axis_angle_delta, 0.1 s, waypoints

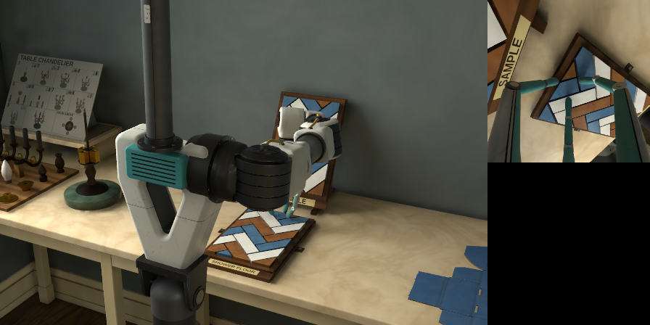R 637 15 37, -21 -3 -98, -98 -5 22, 48, tips 0 -31 198, 28 15 199, -26 14 199. Base. Camera -945 -665 916, 82 42 -38, 46 -89 0

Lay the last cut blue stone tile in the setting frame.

position: -0.1 -0.1 0.8; rotation: -0.14 -0.18 0.97 0.5; gripper: 5.7; thumb: 0.0 -0.4 0.0; index: 0.3 0.2 0.0; middle: -0.6 0.3 0.0
base: 0.0 0.0 0.0
